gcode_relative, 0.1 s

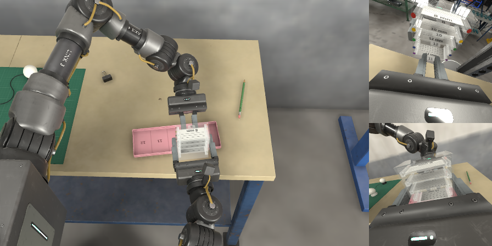R 440 382 148, -15 99 0, 99 15 0, 90. L 435 416 115, 13 -90 -42, -99 -15 0, 19. Camera 427 -140 1009, -1 56 -83, 100 2 0

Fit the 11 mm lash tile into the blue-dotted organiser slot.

T1 G91 G1 X0.0 Y0.0 Z0.0 A0.0 B0.0 C0.0 S79.8
T2 G91 G1 X-1.3 Y9.4 Z0.0 A0.0 B0.0 C0.0 S0.0
